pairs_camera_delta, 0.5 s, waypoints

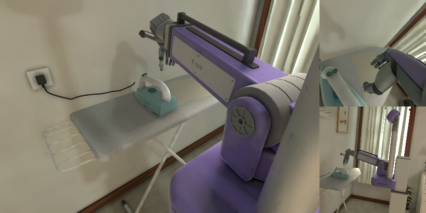R 25 -194 922, -8 80 59, 45 -50 74, 54, tips 15 13 122, 21 82 123, 4 82 123, -12 83 120, -28 85 106. Camera 1386, -2 -85 -52

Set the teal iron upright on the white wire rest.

position x=-66 y=+29 z=-11 rotation rx=+0.4 ry=+17.6 rz=+14.3 grip=+1 thumb thumb_x=+0 thumb_y=+0 thumb_z=+0 index index_x=+0 index_y=+1 index_z=+0 middle middle_x=+0 middle_y=+0 middle_z=-1 ring ring_x=+0 ring_y=+0 ring_z=+0 little little_x=+0 little_y=+0 little_z=+0
